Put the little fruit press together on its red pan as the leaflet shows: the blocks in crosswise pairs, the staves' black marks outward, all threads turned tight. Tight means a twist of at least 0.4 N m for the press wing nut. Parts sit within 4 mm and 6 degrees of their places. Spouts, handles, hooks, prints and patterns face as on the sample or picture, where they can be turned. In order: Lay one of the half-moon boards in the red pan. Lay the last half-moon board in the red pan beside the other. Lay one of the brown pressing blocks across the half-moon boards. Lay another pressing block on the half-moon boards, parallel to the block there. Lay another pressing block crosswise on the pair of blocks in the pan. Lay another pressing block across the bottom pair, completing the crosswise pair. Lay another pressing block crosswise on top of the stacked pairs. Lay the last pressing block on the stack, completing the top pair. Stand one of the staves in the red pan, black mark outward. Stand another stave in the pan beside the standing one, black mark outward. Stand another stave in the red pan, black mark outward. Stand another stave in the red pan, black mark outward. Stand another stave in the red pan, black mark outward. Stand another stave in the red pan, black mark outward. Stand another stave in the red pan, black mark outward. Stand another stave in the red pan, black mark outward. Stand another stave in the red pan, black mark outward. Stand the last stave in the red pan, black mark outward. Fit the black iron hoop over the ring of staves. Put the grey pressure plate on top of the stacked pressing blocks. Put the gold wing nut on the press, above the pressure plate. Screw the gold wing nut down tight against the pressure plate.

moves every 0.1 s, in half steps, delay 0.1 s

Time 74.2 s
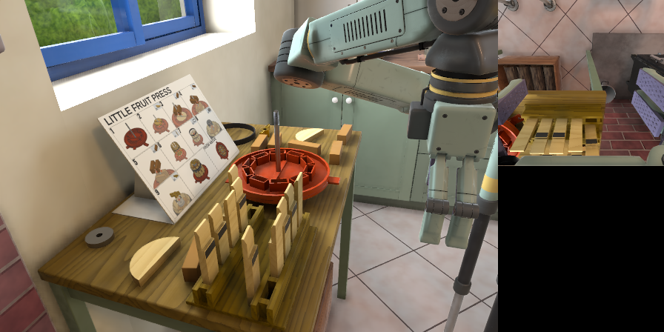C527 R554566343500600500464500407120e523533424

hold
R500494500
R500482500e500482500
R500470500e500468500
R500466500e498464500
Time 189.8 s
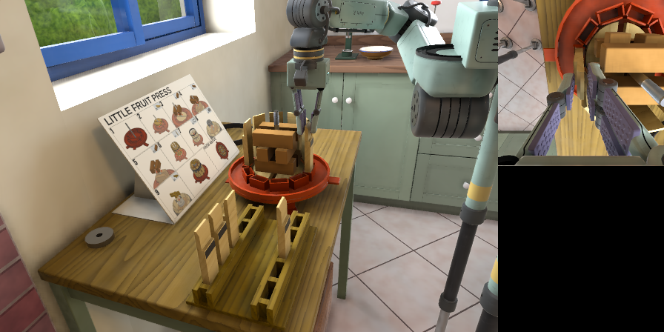C527 R529574445499600500407499536016e603530495

hold
hold
hold
hold
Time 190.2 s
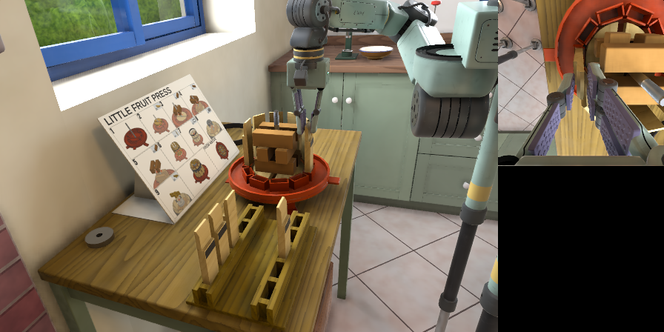C527 R529574445499600500407499536016e603530495

hold
R500480500
R499458496
R489440474
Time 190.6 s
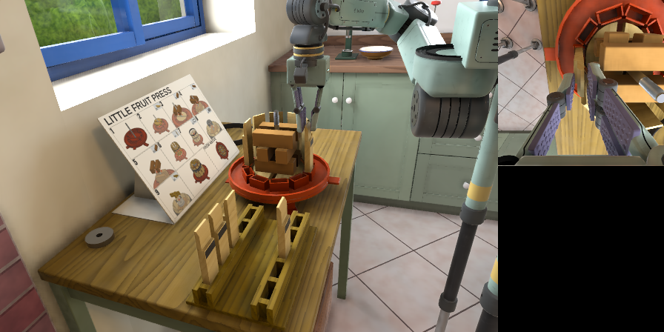C527 R529570445499600500407499536016e602528495

R478436448500500500508
R468446424
R464458408e408444478
R462472400e389464479
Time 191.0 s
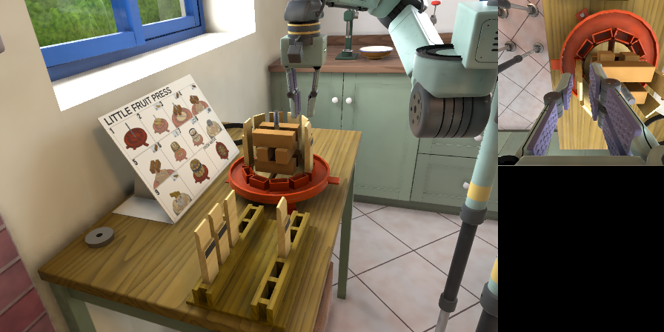C527 R523559431499600501407499536024e589516491

R464482398e375484480
R466494397e367498474
R465502395e358514468
R468514399e370514459
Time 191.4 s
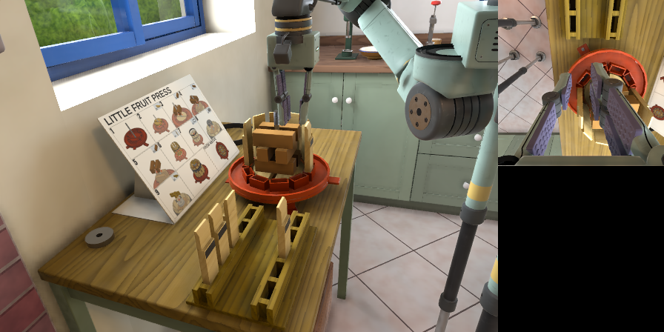C527 R516557410499600501407499536024e561515485

R470522398e379512448
R473530402e393510443
R474538406498500500500e398520439
R476542415e409526443
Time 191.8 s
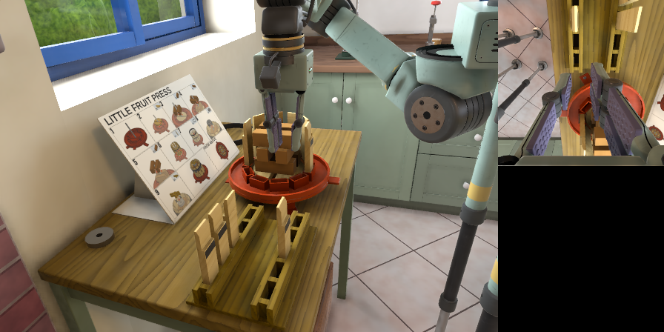C527 R510562389500600501407500536024e537517473

R482540430e432522451
R488534453e461510467
R494528475
R496516491
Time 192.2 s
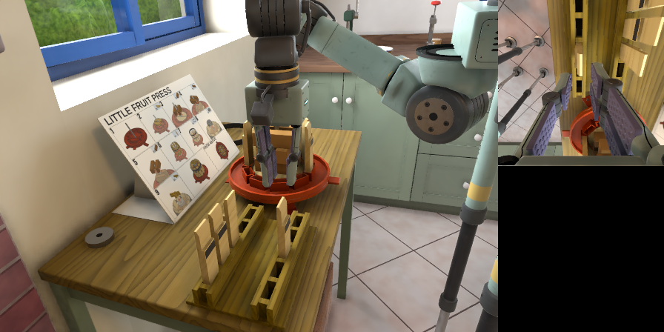C527 R507569378500600500407500536024e527520465

hold
R500500500
hold
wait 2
R500512500500502498500
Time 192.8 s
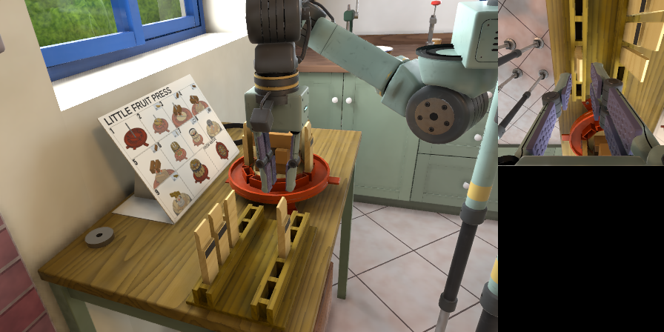C527 R507570378499600500407499536024e527520466

R502526500
R502538500
R500540500
R500534500
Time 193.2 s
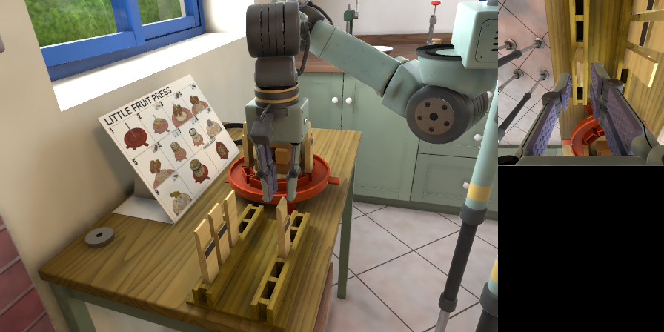C527 R507577378500600500407500537024e526522466

R500524500500502500477
R500514500
R500508500
R500504500
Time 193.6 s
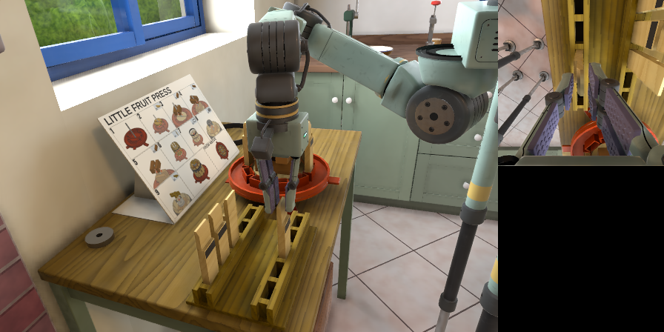C527 R508581378500600500407501537011e525524466

hold
hold
hold
hold
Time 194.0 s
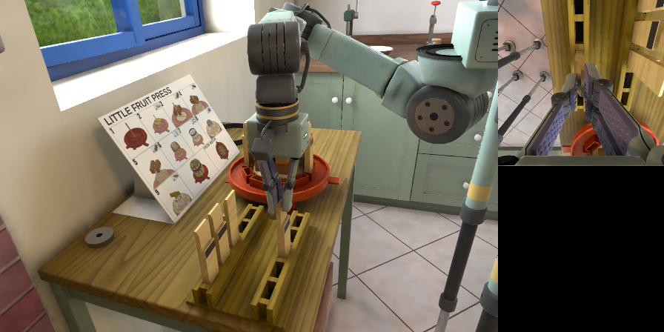C527 R508581378500600500407500537008e525524466

R500478500
R500452502
R502422508500502500500
R505408519500506500500
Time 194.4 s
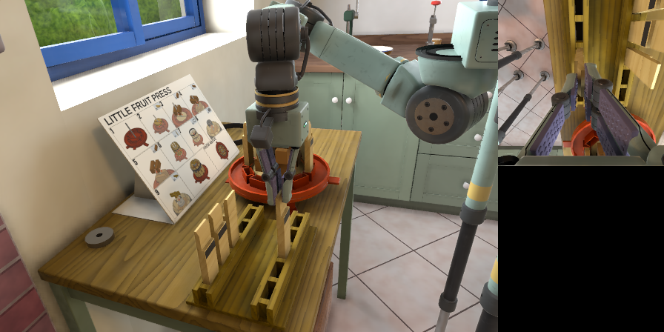C527 R508572378500600499407500538008e527520466

R513426552502518500500
R520454588502528500500
R526478609500532500500
R527486615500532500500
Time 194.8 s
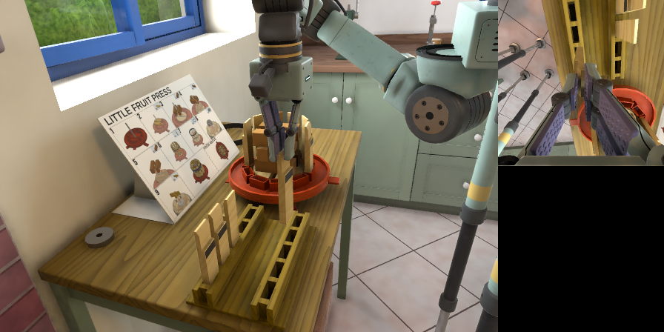C527 R511561394499600499415500553008e541518477

R529490612501532498500
R527492615501532498500
R527496613501532498500
R526500611502532500500e612522542
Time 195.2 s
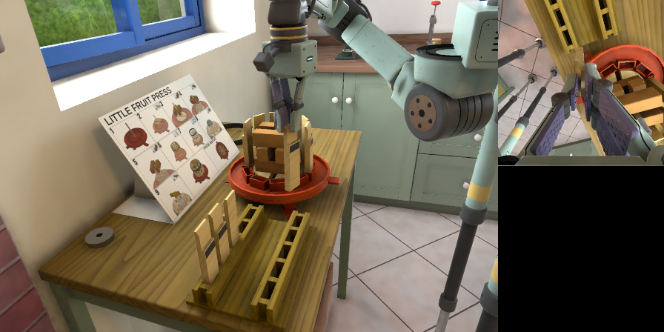C527 R517559417500600499429500571008e563524491

R523512599502530500500e615508529
R522522585502526500500e598510518
R515528558502520500500e565514512
R509526535502512500500e542504504
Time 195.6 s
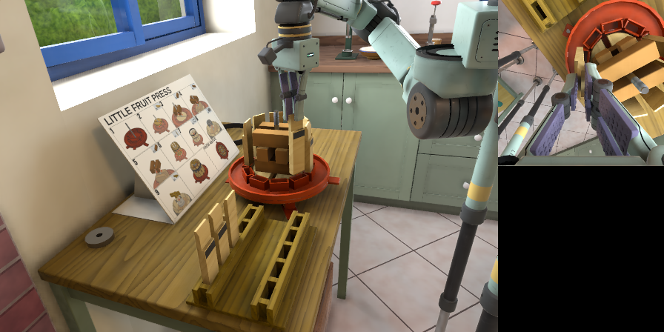C527 R521562434500600500444500583008e582528496

R502516514502506500500e522492498
hold
R500502500
hold
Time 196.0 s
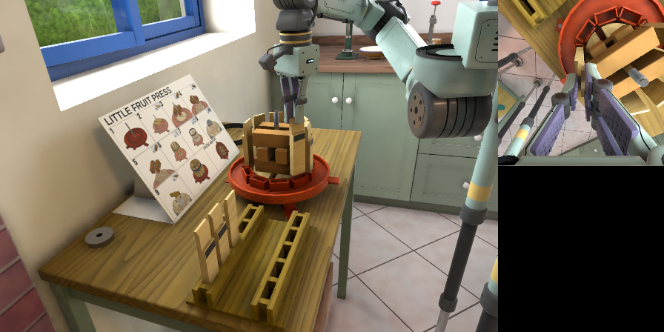C527 R521565436500600501446500584008e585527495

hold
hold
R500506500
R502514500
R502518500
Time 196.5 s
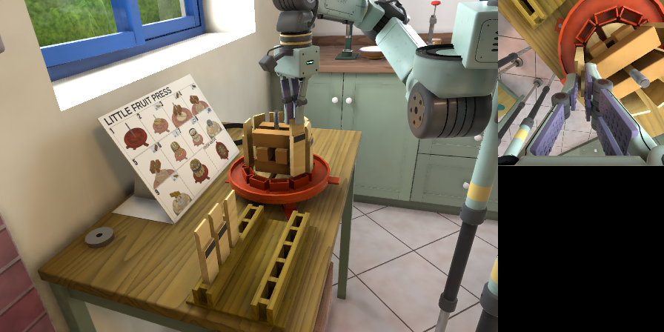C527 R522566436500600501446500584008e585527496

R500518500
R500522500
R500526500
R500522500
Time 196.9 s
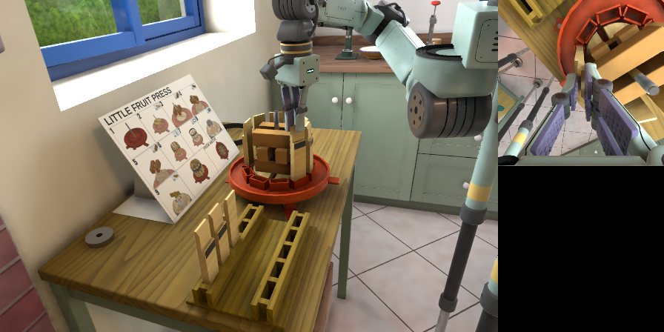C527 R522571436500600500446500584008e586530497

R500514500500500500510
R500508500500500500508
hold
hold
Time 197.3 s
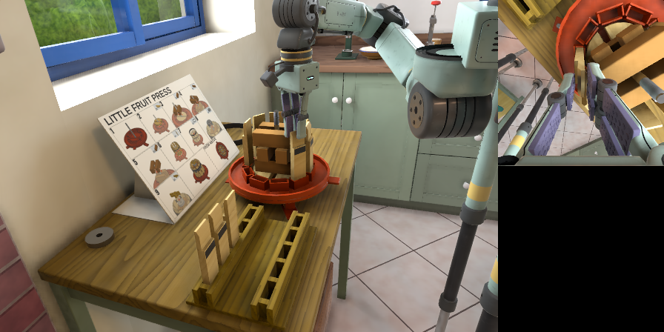C527 R522573436500600500446500584016e586531497

hold
hold
R500478500
R497456497500498500500
R480440476500490500500
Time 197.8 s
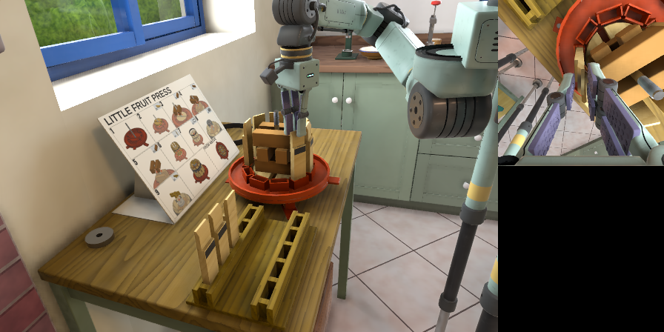C527 R521568436500600500445500584016e585529496

R460440455500480500508
R440450433500474500500
R433466424500472500500
R429478417500470500500
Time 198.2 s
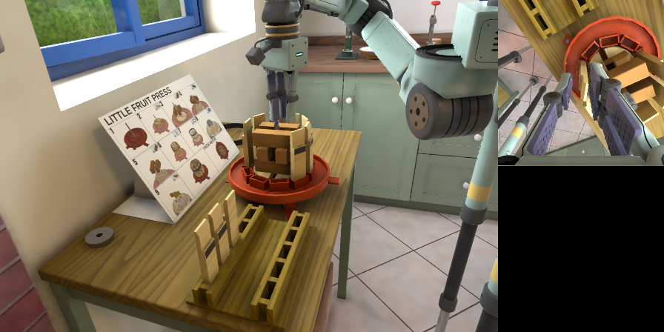C527 R511558424500600500432500573024e567520490

R431490414500470500500
R432502412498470500500
R434514412498470500500
R439528414499470502500
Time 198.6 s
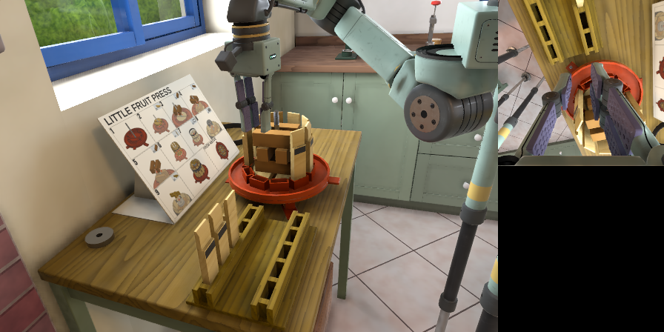C527 R497558406501600500418501557024e545516479

R443540413499470502500
R449546422499474502500
R459546438500478502500
R473542459499484502500
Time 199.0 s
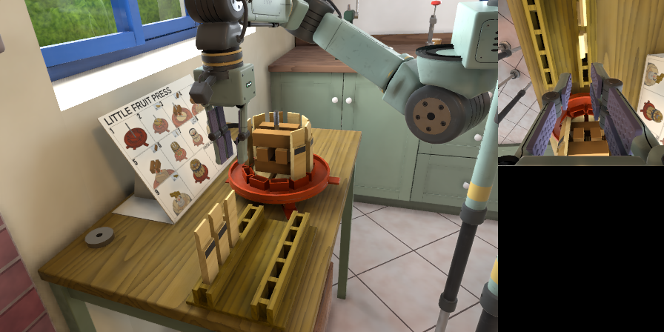C527 R486566390501600501409500541024e530519467

R486534477498490500500
R494518493
R500506498
R500500500500500502500
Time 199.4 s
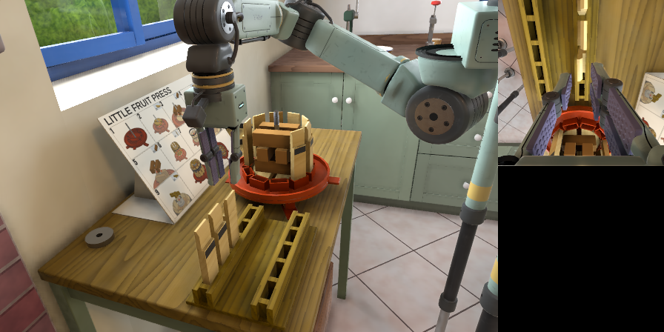C527 R484570387501600500407501536024e526521466

hold
R500502500
R500514500
R502526500
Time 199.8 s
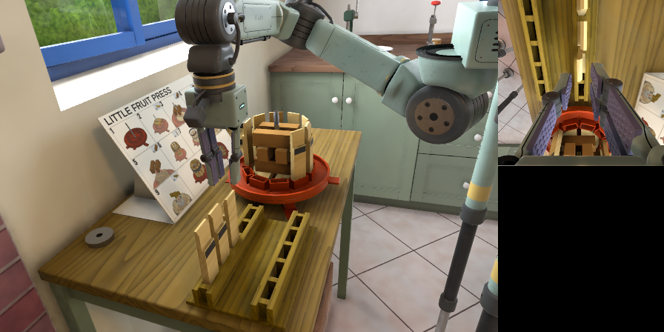C527 R484571387500600500407500536024e526521466

R502536500
R502540500
R500534500
R500524500500500500477
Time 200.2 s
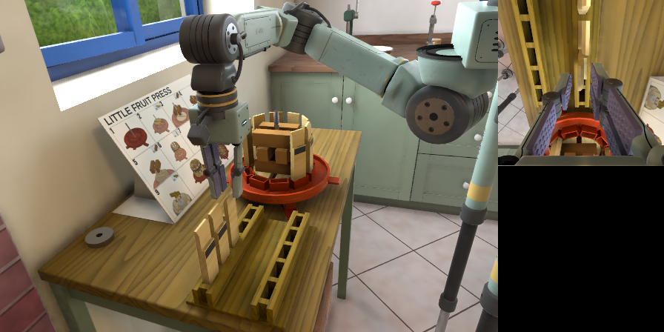C527 R485579386500600500407500536024e526524467

R500514500
R500508500
hold
hold
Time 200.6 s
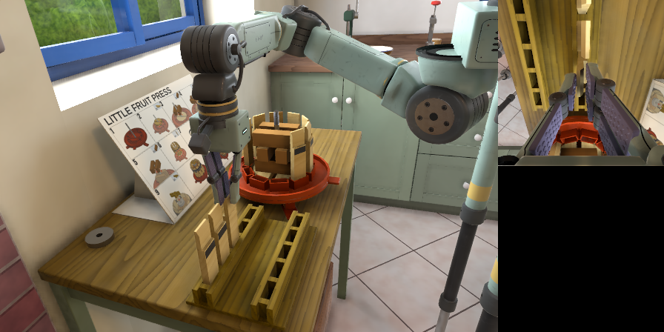C527 R485581386500600500407500536008e525525467

hold
hold
hold
R500478500
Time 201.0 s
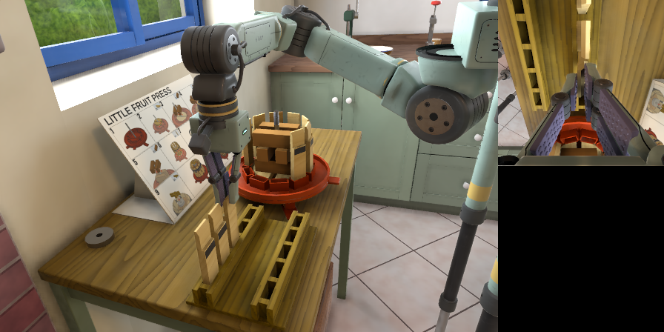C527 R485581386500600500407500536008e525525467

R500452502
R502422508500496500500
R503410520500492500500
R508430556500482500500
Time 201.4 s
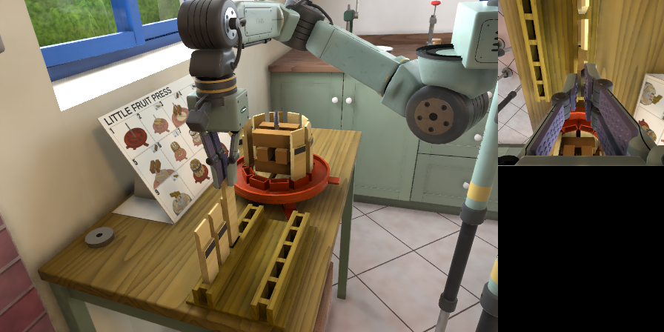C527 R485567388500600500406500534008e528520467

R513462592500472500500
R516488611500468498500
R515494616501468498500
R515498614502468500500
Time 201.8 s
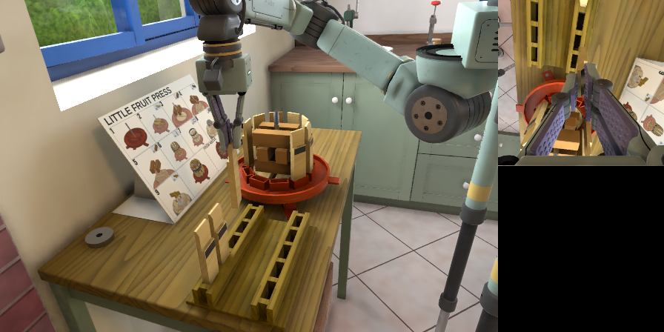C527 R488562409500600499401500513008e540525479

R515498616502468500500e577512552
R517498615502468500500e584504547
R516496611502468500500e587490535
R514502602500470500500e574504531
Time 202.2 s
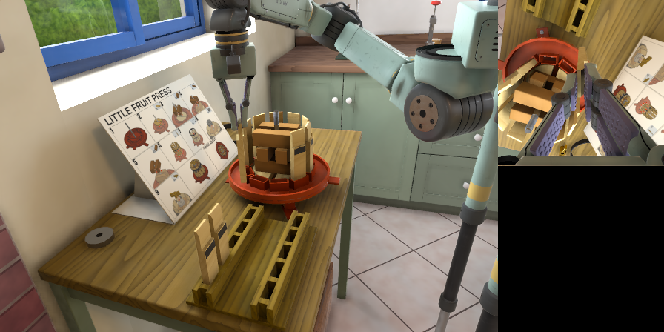C527 R491561433500600500400500490008e557527489

R513508590502474500500e564502523
R508516564502480500500e549496514
R505518534502486500500e531494507
R501512512
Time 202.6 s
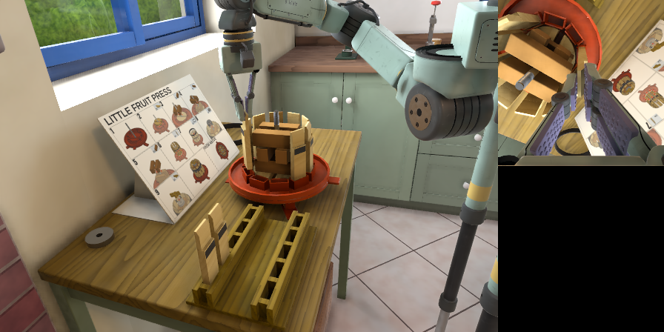C527 R493564447500600500403500475008e567527493

hold
R500500500
hold
R500500500
R500508500
R500516500499500502500
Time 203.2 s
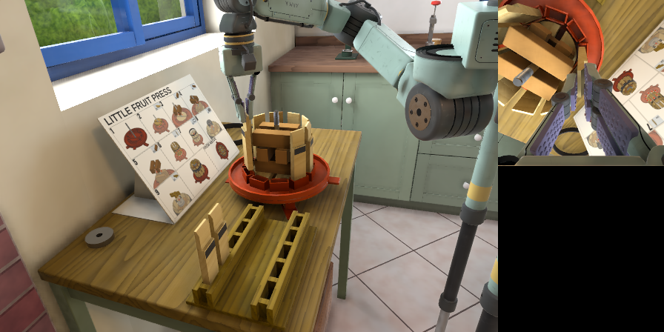C527 R493565447500600501403500475008e567527493

R500518500
R498518500
R498522500
R500526500
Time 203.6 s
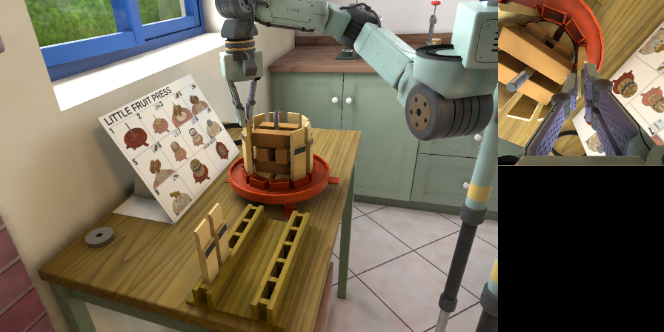C527 R493569447499600500403499474008e568530494

R502522500
R500514500500500500510
R500508500500500500508
R500502500
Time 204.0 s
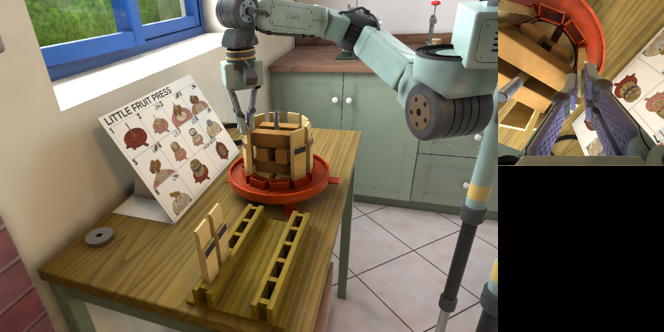C527 R493573447499600500403499474010e568531495

hold
hold
hold
R500482500
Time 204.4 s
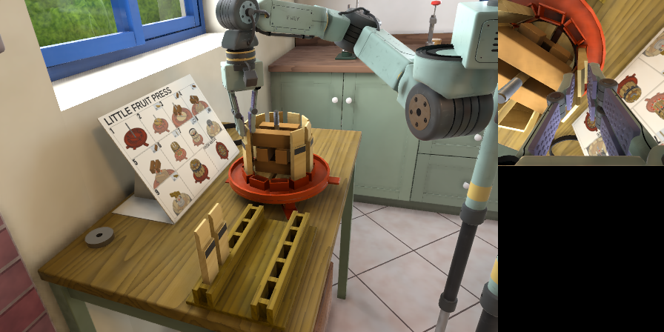C527 R493573447499600500403499474016e568531495

R499462496500502500500
R494454468500510500500
R488460437500518500508
R482478412500522500500
